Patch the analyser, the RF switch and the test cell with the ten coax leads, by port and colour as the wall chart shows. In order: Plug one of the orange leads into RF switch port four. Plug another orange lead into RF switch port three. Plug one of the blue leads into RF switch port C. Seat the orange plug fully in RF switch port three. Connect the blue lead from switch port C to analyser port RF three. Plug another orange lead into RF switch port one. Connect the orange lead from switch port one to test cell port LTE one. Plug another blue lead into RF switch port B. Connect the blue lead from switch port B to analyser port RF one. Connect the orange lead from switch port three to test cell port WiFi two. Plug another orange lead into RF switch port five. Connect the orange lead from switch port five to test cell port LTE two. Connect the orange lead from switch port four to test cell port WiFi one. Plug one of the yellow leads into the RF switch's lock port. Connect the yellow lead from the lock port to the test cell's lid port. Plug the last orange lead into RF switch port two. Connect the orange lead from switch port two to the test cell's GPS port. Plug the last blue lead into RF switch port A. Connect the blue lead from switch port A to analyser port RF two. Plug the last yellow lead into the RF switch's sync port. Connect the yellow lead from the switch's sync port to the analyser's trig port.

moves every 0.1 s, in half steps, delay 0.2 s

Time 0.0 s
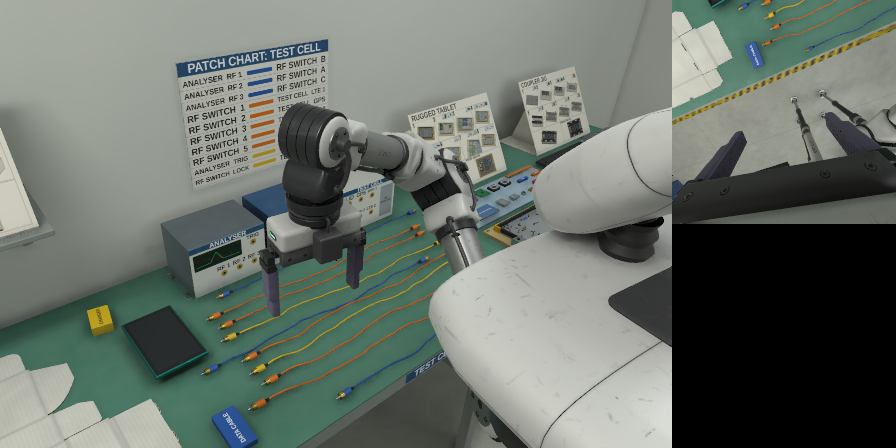C532 R496617388500600500587500550110e547603449

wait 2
R499502497497500501500
R497504490496500500500
R495506485491502501500e502502501
R494506478488502502500e506502502
R493508474483502504500e507504505
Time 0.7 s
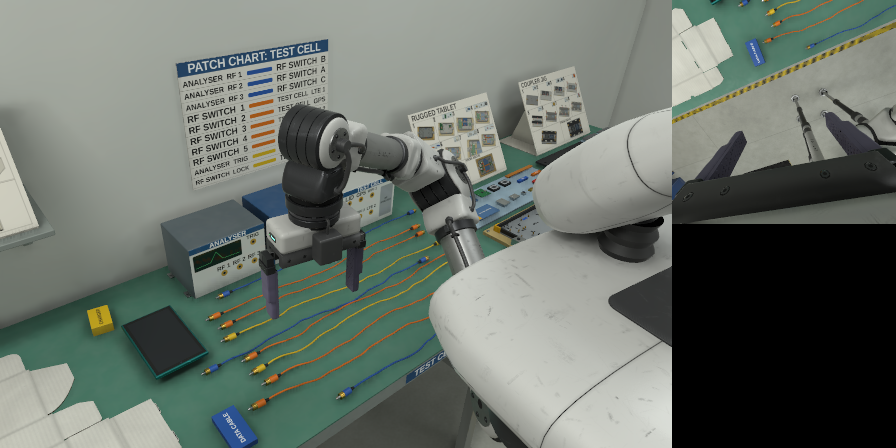C532 R496618386500600497587501550110e546604449

R493508465479504504500e506506507
R490510460477506504500e505508509
R490508455473506502500e505510509
R489504448469506503500e507512509
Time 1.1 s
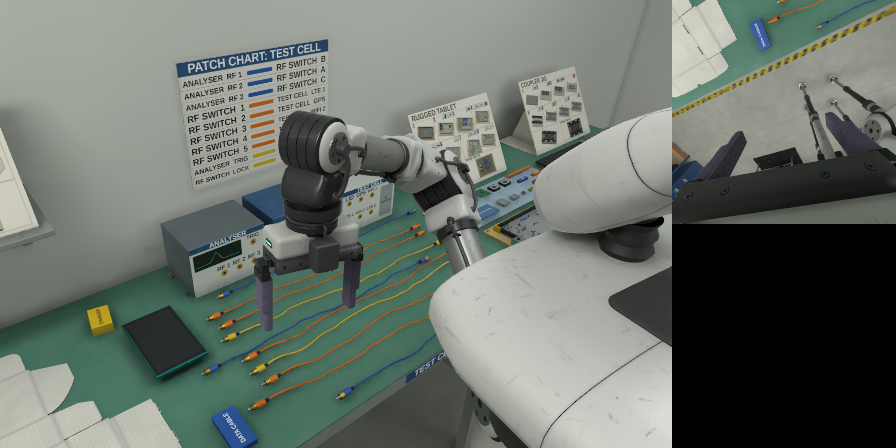C532 R494620380497599485588510547110e548604450

R488500444466508504500e509512510
R487496441462510504500e511514511
R486492438458512503500e512516513
R485486436454514501500e510518513
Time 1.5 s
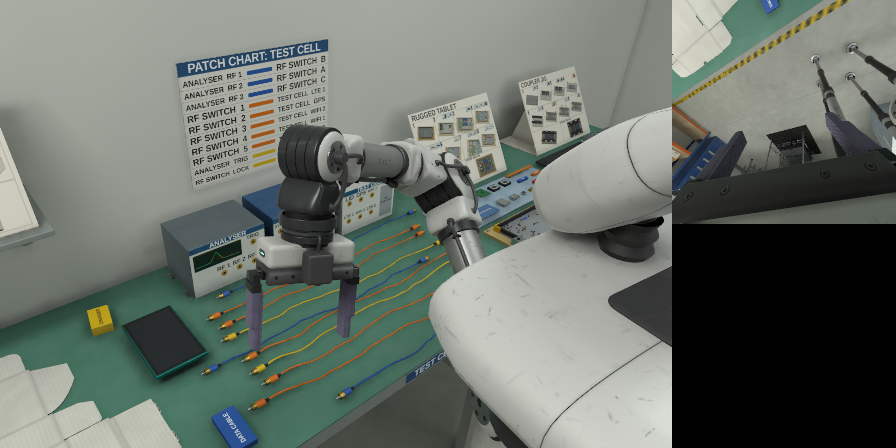C532 R492620369494593463590521538110e549606451

R483476435452516500500e512518513
R480468438449518499500e514518512
R478460442445520497500e514520514
R475452449443522497500e516522515
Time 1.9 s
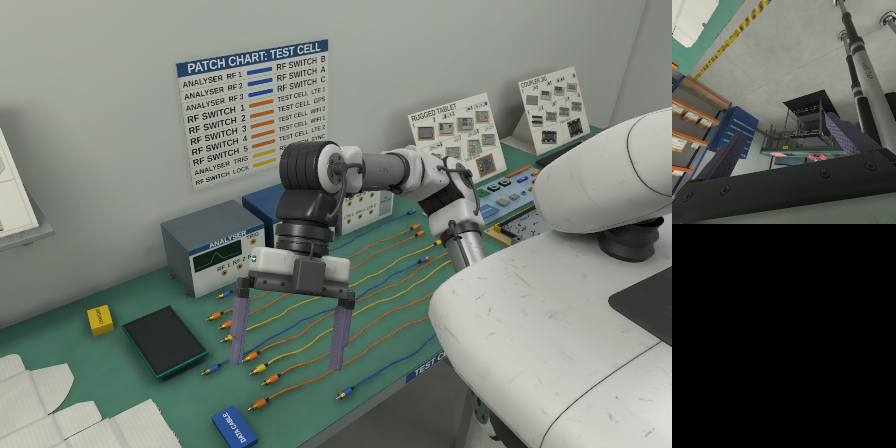C532 R488617355488576436593531520110e551609454

R471444458442524494500e516522515
R468438468438526492500e516524513
R463432479437528490500e518524514
R457430494435532489500e518524514
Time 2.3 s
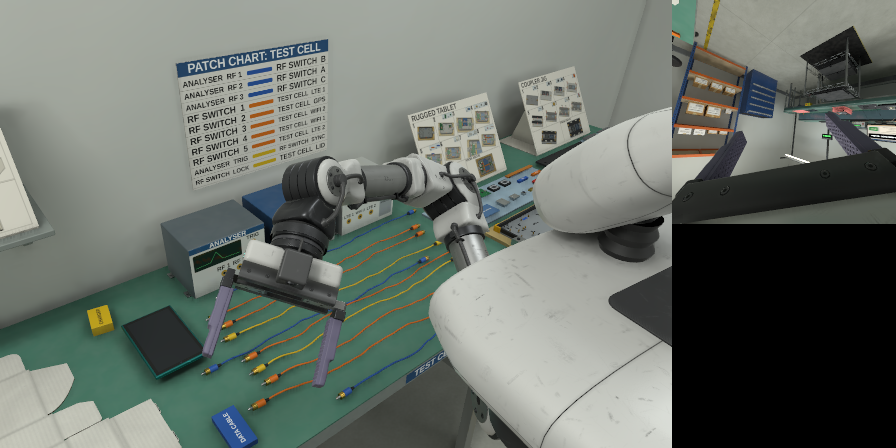C532 R483606345478546414595529491110e554613456

R452430511436534487500e518524514
R450434527434534487500e518526514
R445438545433536484500
R443446561434538482500
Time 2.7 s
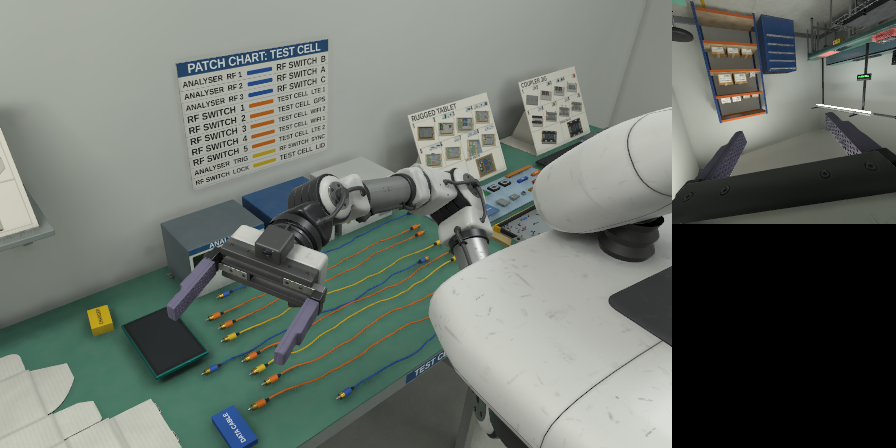C532 R474592345459507409591509460110e558617459

R445456579436540483500
R446468592436540483500
R449482607436542483500e518528509
R454500615437544481500e518528509
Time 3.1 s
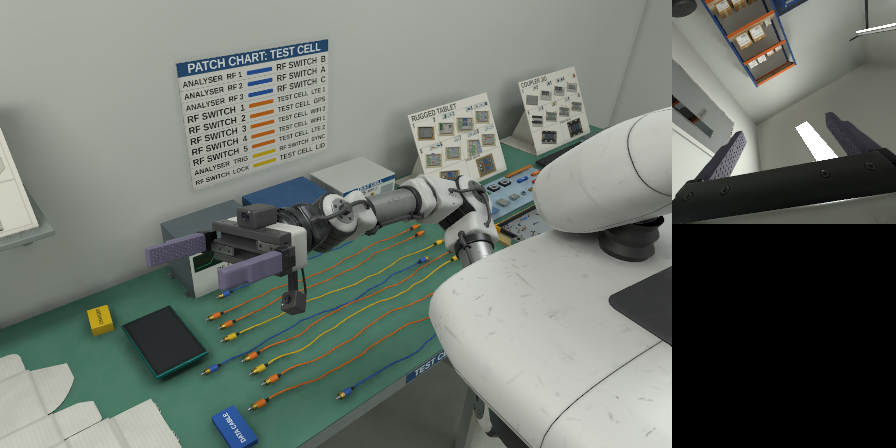C532 R462581359435475429576474440110e562622461

R462516623439544480500e520524508
R470530628441546481500e519522507
R479546634444546479500e519524506
R481568660431548472500e528522505
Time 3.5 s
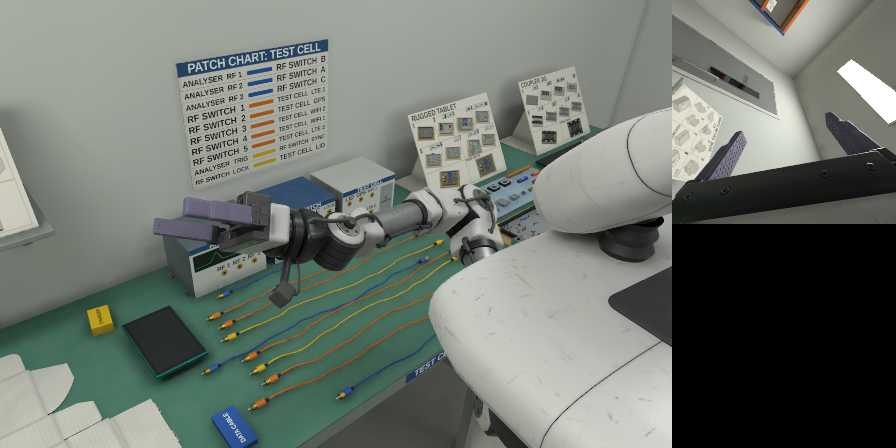C532 R452582384413462468550437441110e566628463

R480594705406550465500e540520503
R489614731385550465500e551516501
R510626726379552473500e557506497
R534630705382554483500e554504494
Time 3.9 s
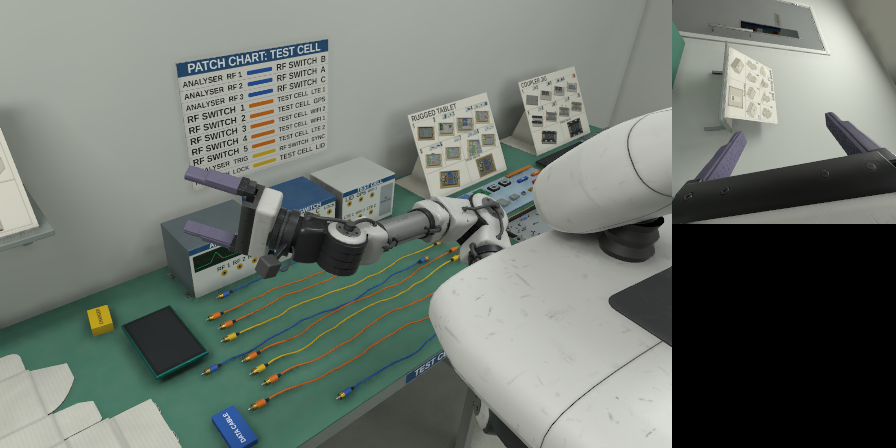C532 R448599421404479519516404477110e572633465

R557630680390558488500e550508494
R574630655397560493500e548510493
R586626629406562497500e547504491
R594618604415564498500e540504490
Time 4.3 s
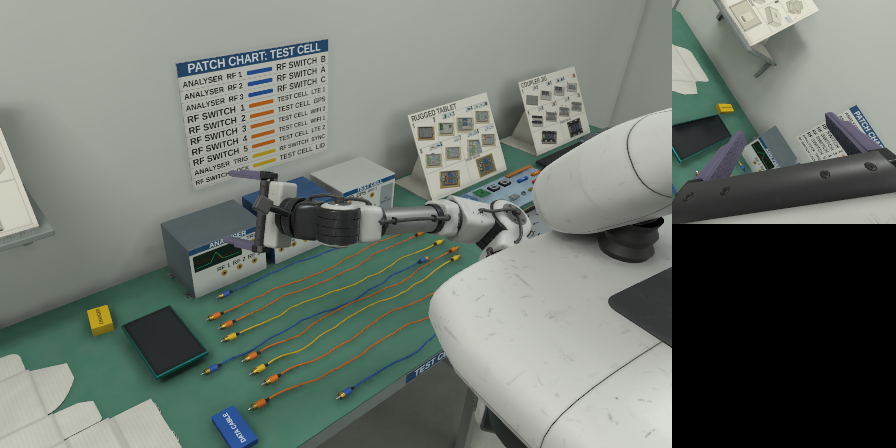C532 R457626462419523555512416552110e584636464

R596608582423562499500e539504490
R596598562432560498500e539504490
R592586545438556499500e534506490
R587574531444554499500e530504490
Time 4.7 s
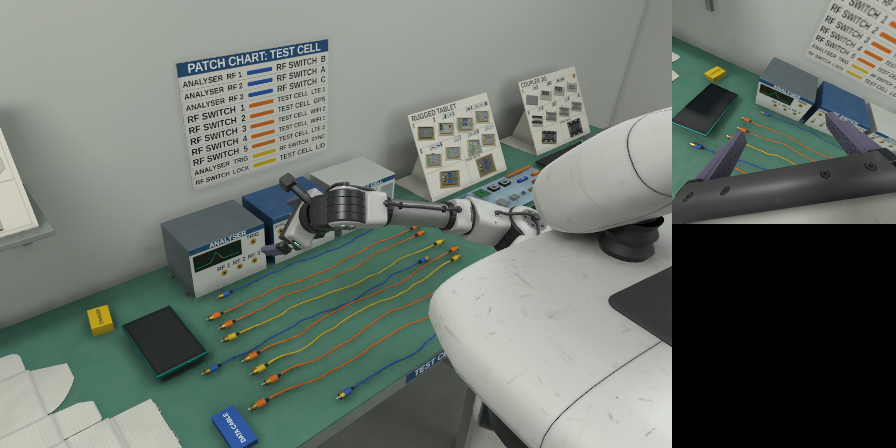C532 R476650483446559560543458580110e594638462

R578564521453550498500e523504492
R568552512460544497500e520504493
R555542507466536499500e518500492
R544532503472530500500
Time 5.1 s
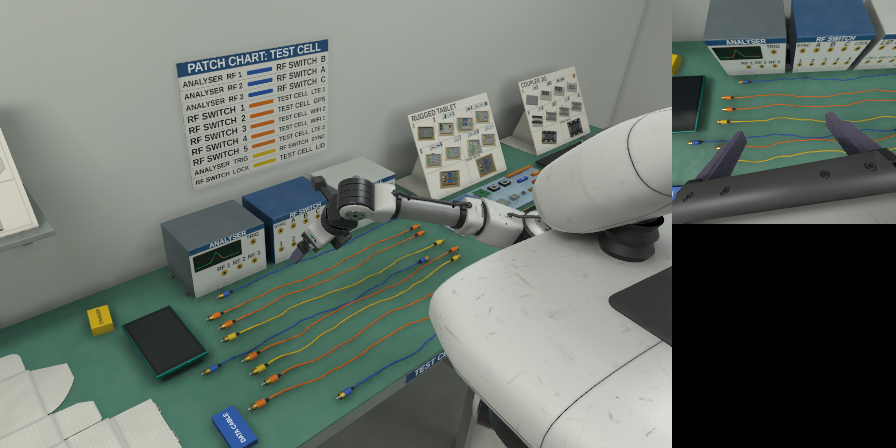C532 R494665489468581549572487568110e600639460

R532524500478524500500
R522518498485518500500
R516512498489512500500e503496497
R509506499e503494497
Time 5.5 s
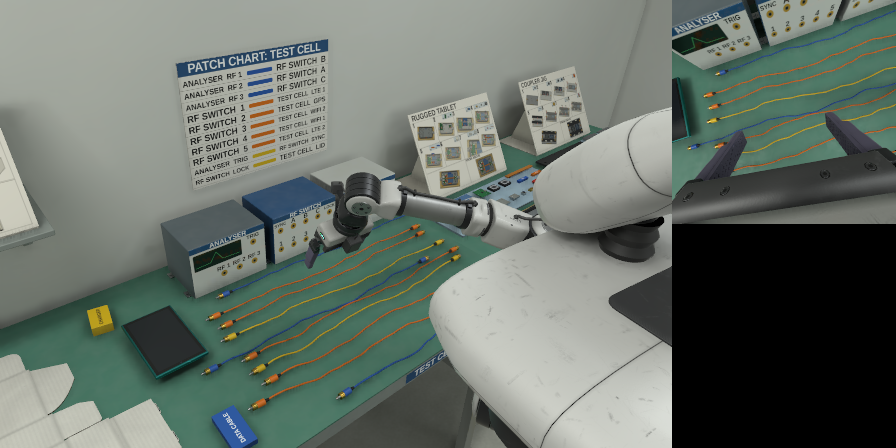C532 R502672489477589539585499553110e604641459

R503500499498502499500
R500500500
hold
hold
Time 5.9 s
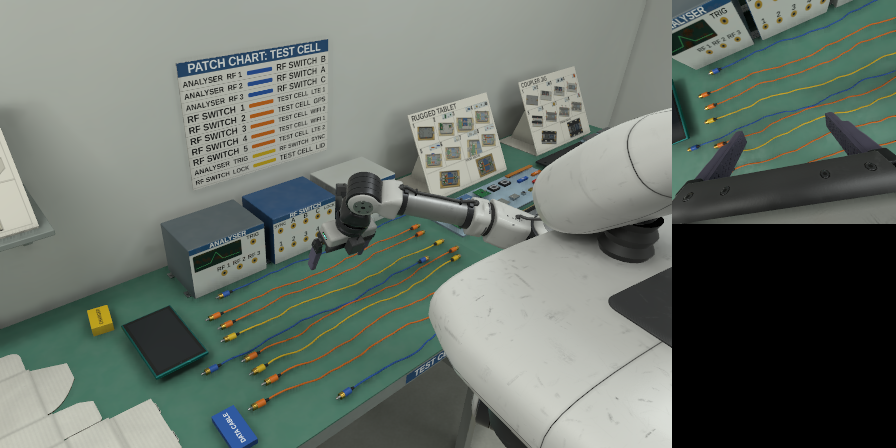C532 R504673489479591536587500550110e605640458

hold
B501497501
B503491503
B505485505
R501500503 B508479507
B510474509
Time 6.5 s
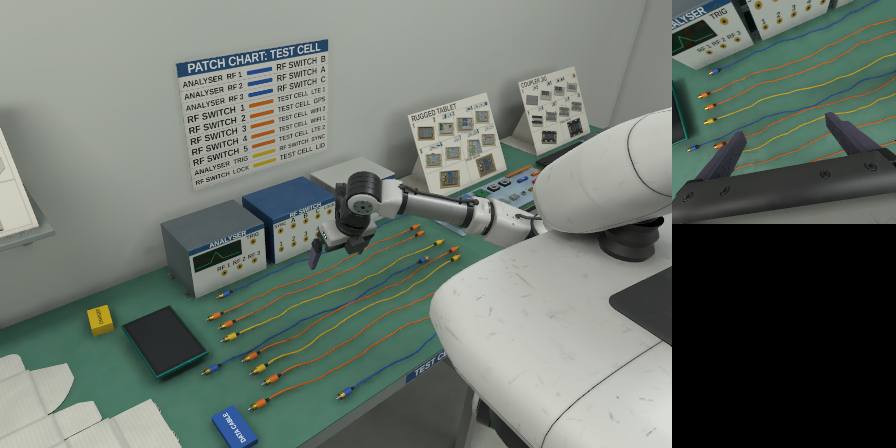C532 R504673490479591536587500550110e605640460

B511469510
B512465511
B513462512
B514460514
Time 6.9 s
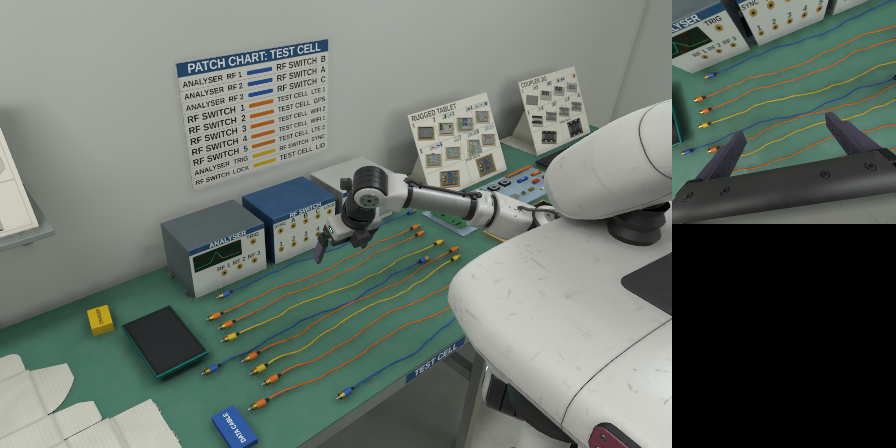C532 R507673496478591536585500552110e609640468

B515458514
B516457514
B516457514
B515458514
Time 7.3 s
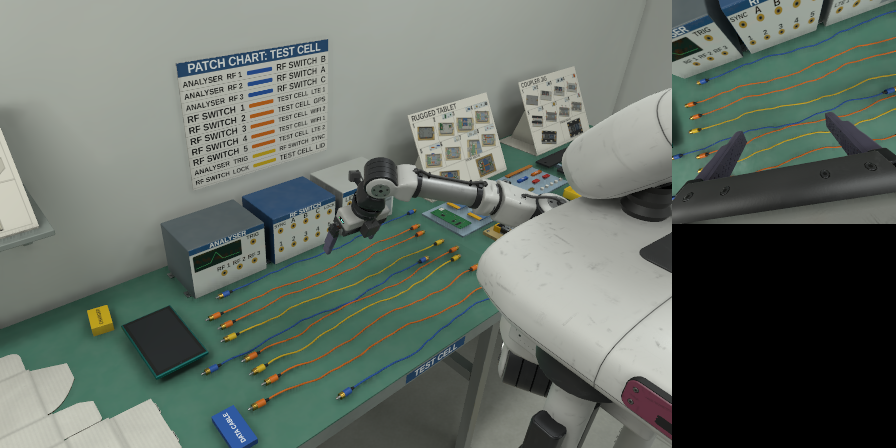C532 R513673506477591535583500555110e615640482

B514460514
B514463513
B513466511
B511470510
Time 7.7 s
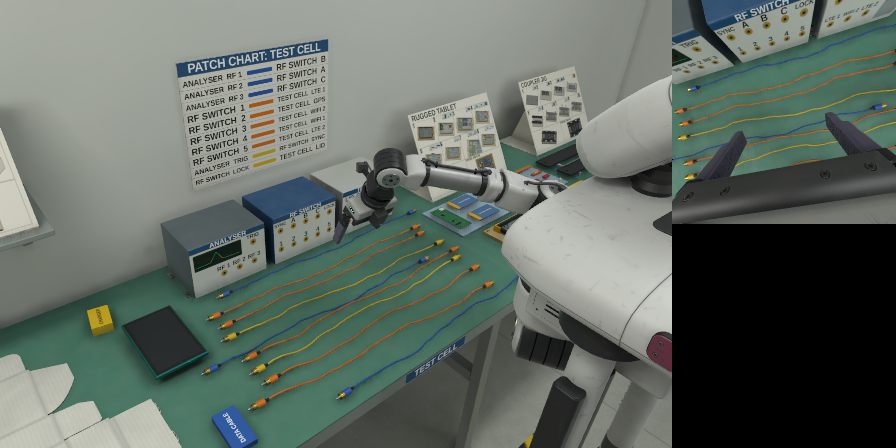C532 R518673517475591534581500559110e621640497

B509475508
B507480507
B505485505
B503491503
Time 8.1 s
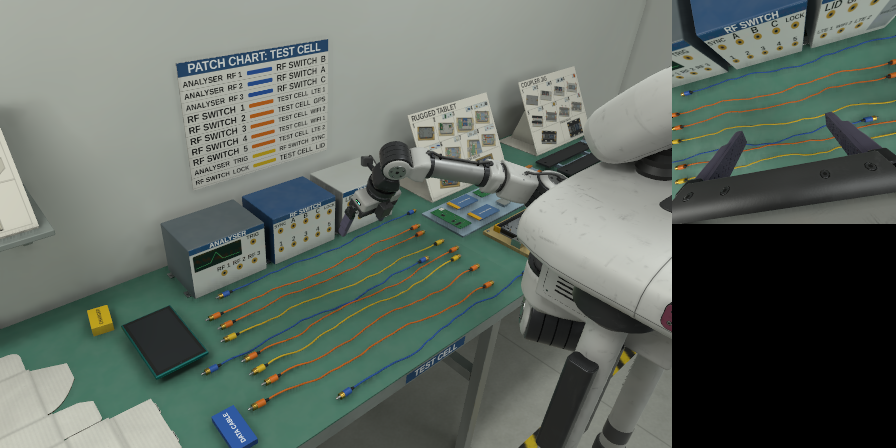C532 R521673525474591533579500561110e624640508

hold
hold
hold
E510498
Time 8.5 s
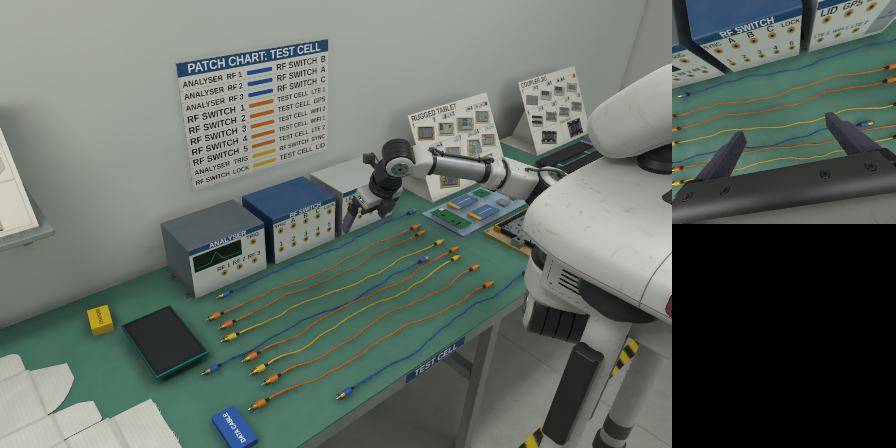C532 R522673528474591533578500562110e625640512

E528494
E544490
E544490
hold
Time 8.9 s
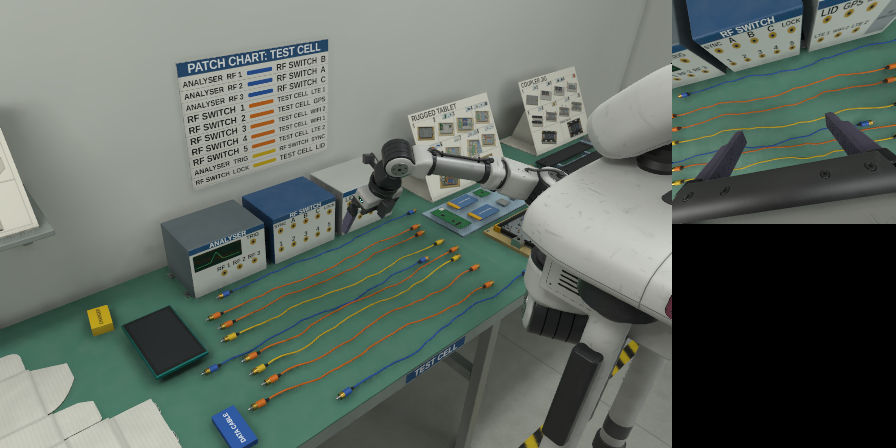C532 R521673528474591533578500562110e625640512

hold
hold
hold
hold
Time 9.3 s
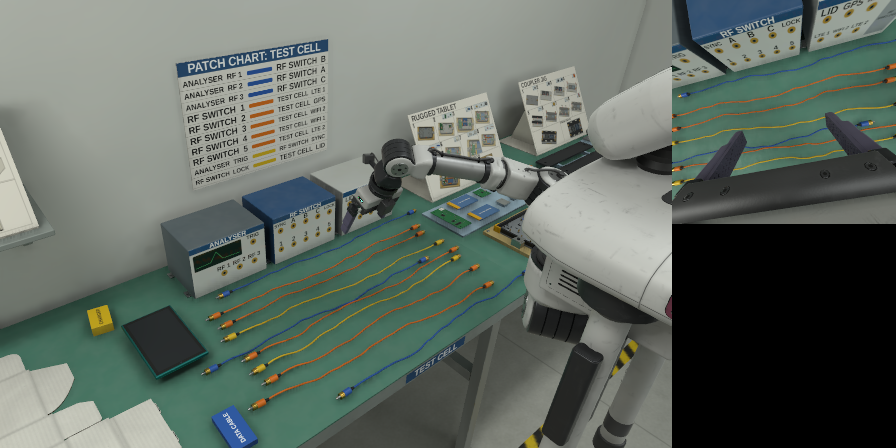C532 R521673528474591533578500562110e625640512

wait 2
R481504491500498500460
R459508483500492500460
R439514476500482500460
R429516472500470500500e448506511
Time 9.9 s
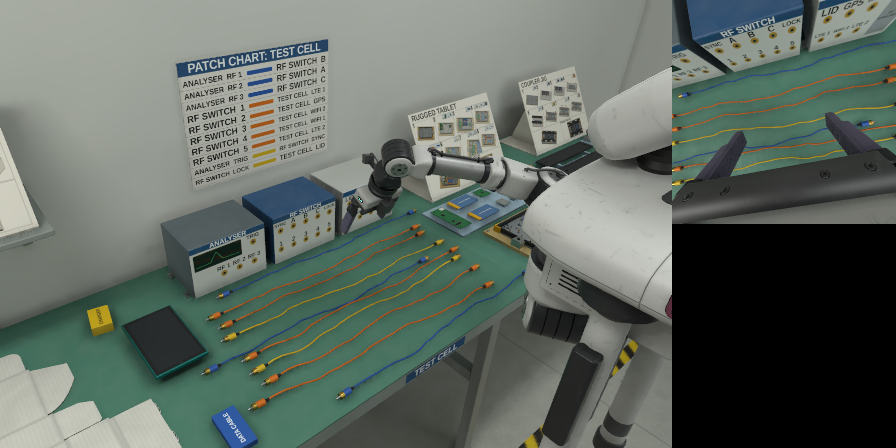C532 R520673527474591533578500562110e624640512

R427518471500464500460
R430518471500462500460
R432520472500460500460
R432522472502460501460
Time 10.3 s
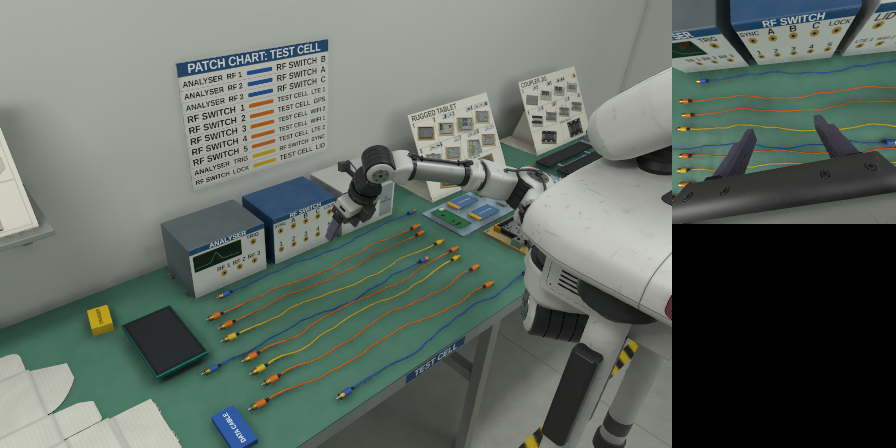C532 R506676522468591527565500576073e613642515

R432522472502460501500e452516503
R430520473499462502500
R430520473499462502500
R433522473500460500500
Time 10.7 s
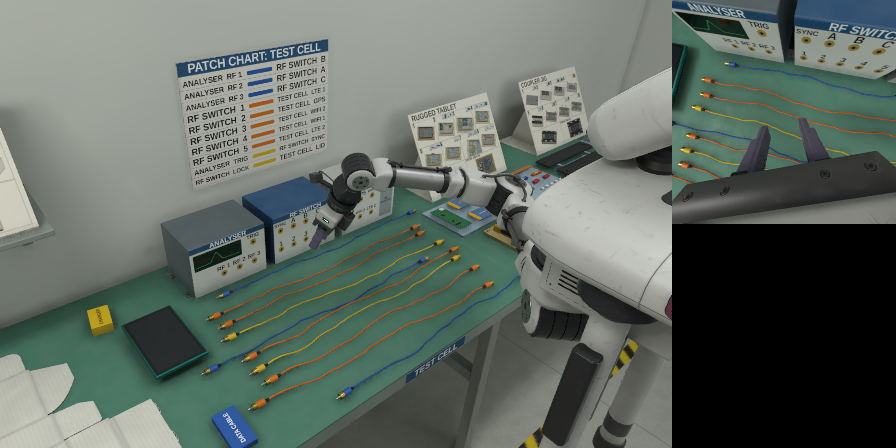C532 R492681516462591517540500592033e603646516

R434524472502460501500
R433524473502462501500
R433526473500462500500e438514491
R433524473500460500500e437508487
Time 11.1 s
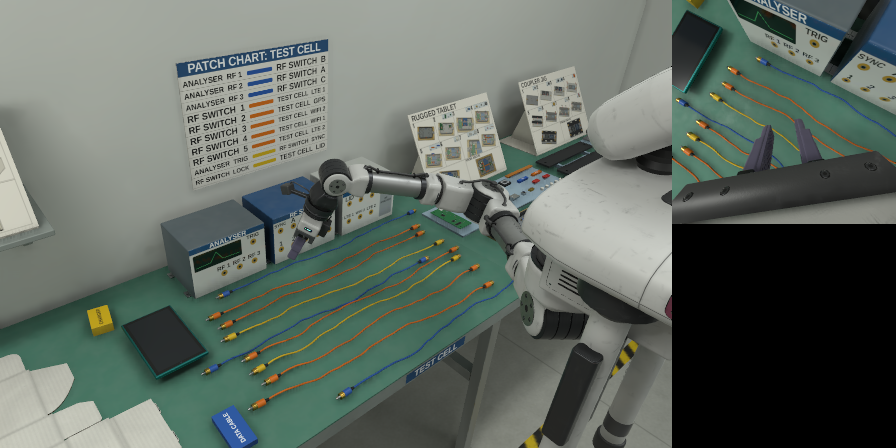C532 R477685510458591505512500599030e590651515

R434524472502460501500
R436526473502462501500
R436530473500462500500
R435532475500462500500
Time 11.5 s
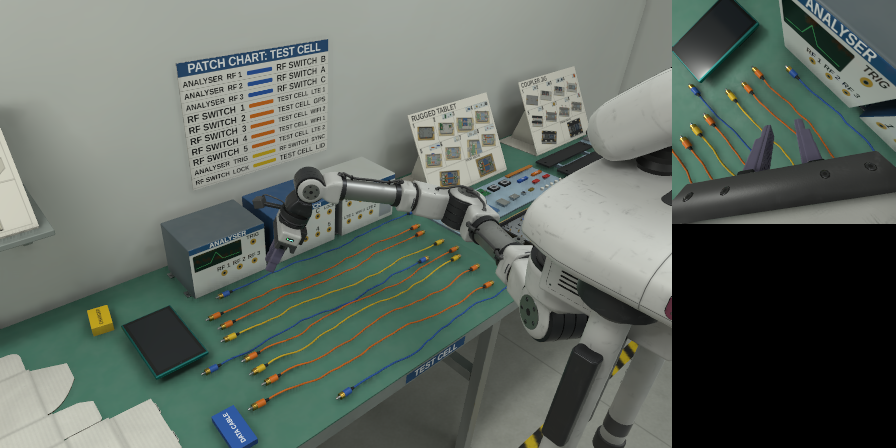C532 R463690504459591493483500599030e577654513

R437532474499460502500
R439534476499462502500e431510464
R440538477502468501500
R443540477502474501500
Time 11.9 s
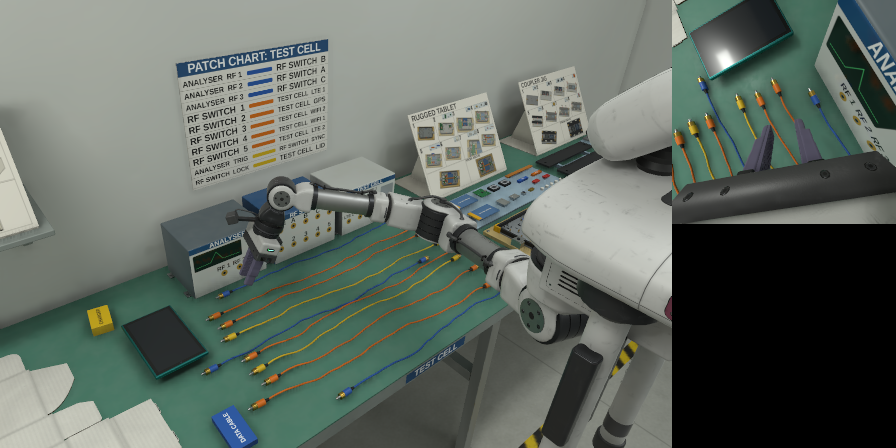C532 R450697498462591481456501590030e561659506

R458536482502484501500
R472528489502492501500
R487514497
R496506499500500500500
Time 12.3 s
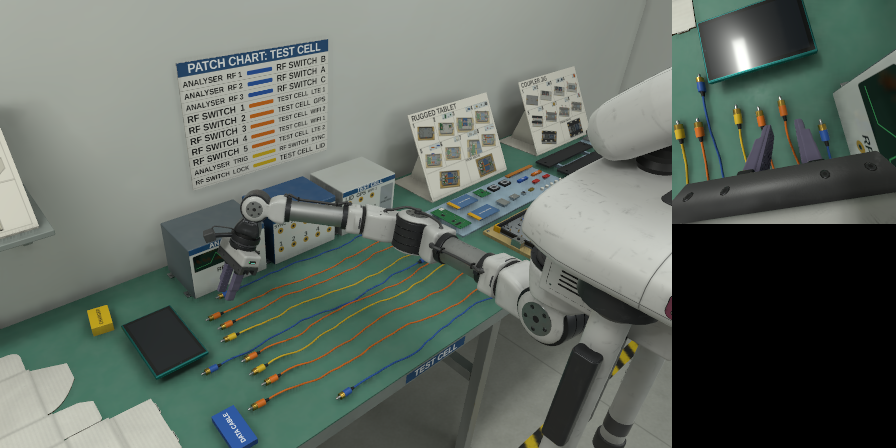C532 R438705494466590474439500580030e548661498

R500500500
hold
hold
hold
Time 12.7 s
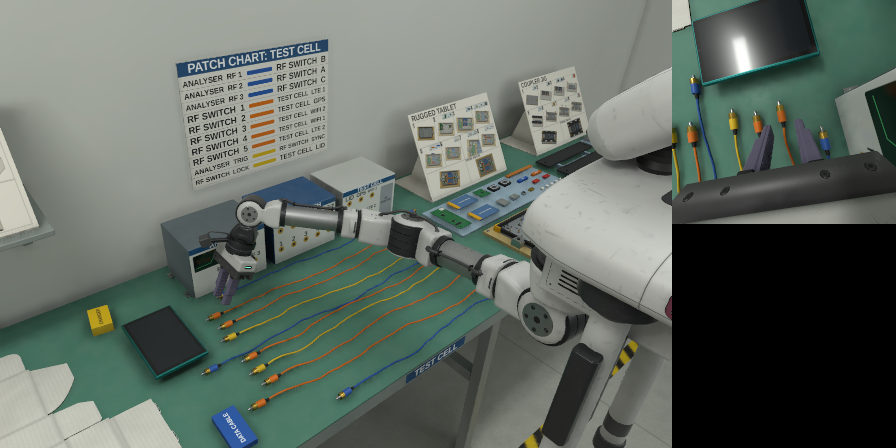C532 R437707493466590474439500579030e546662496

R491516492
R482530481
R477542475
R479544479
R486538485
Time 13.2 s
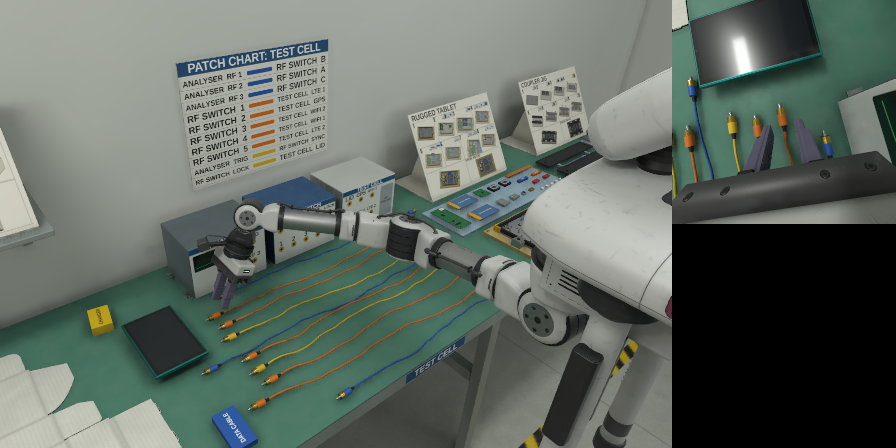C532 R435710491467591474439500579030e544663495

R492530493
R497516497
R498512499500500500470
hold
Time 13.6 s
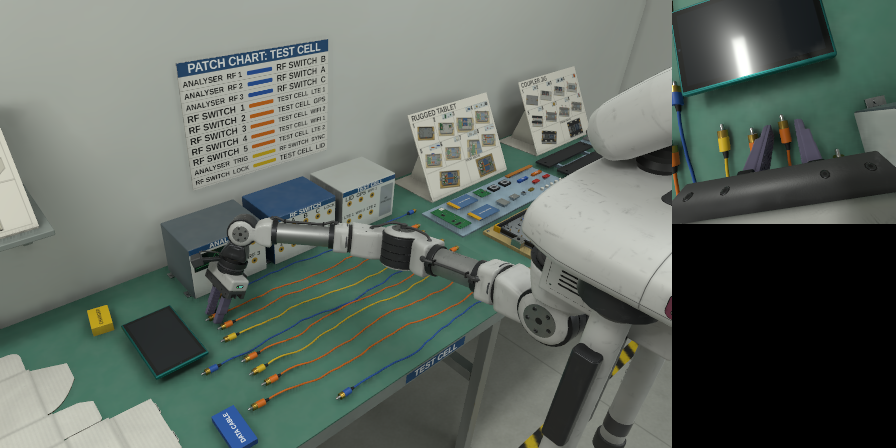C532 R432717488466590474439500579030e542667492

hold
hold
hold
hold
